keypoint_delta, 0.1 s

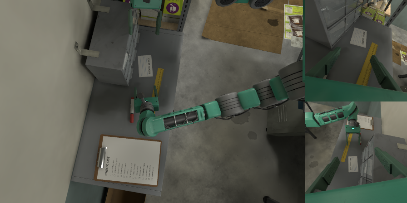R -29 705 439, -7 69 -72, -95 -28 -17, 104. L -31 940 259, -8 54 84, 100 0 9, 87. Base. Camera 2102, 1 98 20, 100 -1 0

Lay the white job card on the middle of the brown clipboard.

R500500500 L501511547506500499497500501 B500500500
